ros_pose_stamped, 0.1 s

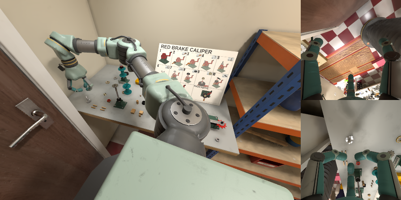R 565 -380 98, -1 0 -100, -47 -88 0, 22, tips 0 -19 132, 16 9 133, -17 10 132. L 326 357 242, 0 0 -100, 0 -100 0, 142, tips 0 82 147, 71 -41 147, -71 -41 147. Base. Head -68 46. Camera 55 -75 503, 26 -65 -72, -93 -37 0
right_pose: {position: {x: 0.5651, y: -0.3796, z: 0.0982}, orientation: {x: 0.970, y: -0.243, z: -0.005, w: 0.001}}
right_gripper: {position: 0.0221}
right_thumb: {thumb_x: 0.0000, thumb_y: -0.0191, thumb_z: 0.1325}
right_index: {index_x: 0.0163, index_y: 0.0093, index_z: 0.1327}
right_middle: {middle_x: -0.0167, middle_y: 0.0097, middle_z: 0.1324}
left_pose: {position: {x: 0.3264, y: 0.3574, z: 0.2415}, orientation: {x: -1.000, y: 0.000, z: -0.002, w: 0.002}}
left_gripper: {position: 0.1421}
left_thumb: {thumb_x: 0.0000, thumb_y: 0.0820, thumb_z: 0.1466}
left_index: {index_x: 0.0711, index_y: -0.0411, index_z: 0.1465}
left_middle: {middle_x: -0.0711, middle_y: -0.0410, middle_z: 0.1465}
base: {forward: 0.0000, left: 0.0000, turn_left: 0.000}
head: {pan: -1.192, tilt: 0.800}

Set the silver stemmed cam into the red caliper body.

right_pose: {position: {x: 0.5836, y: -0.3726, z: 0.0648}, orientation: {x: 0.964, y: -0.267, z: 0.000, w: -0.002}}
right_gripper: {position: 0.0225}
right_thumb: {thumb_x: 0.0000, thumb_y: -0.0192, thumb_z: 0.1324}
right_index: {index_x: 0.0169, index_y: 0.0092, index_z: 0.1326}
right_middle: {middle_x: -0.0169, middle_y: 0.0097, middle_z: 0.1323}
left_pose: {position: {x: 0.3266, y: 0.3576, z: 0.2414}, orientation: {x: -1.000, y: 0.000, z: -0.002, w: 0.001}}
base: {forward: 0.0001, left: 0.0000, turn_left: 0.000}
head: {pan: -1.190, tilt: 0.800}
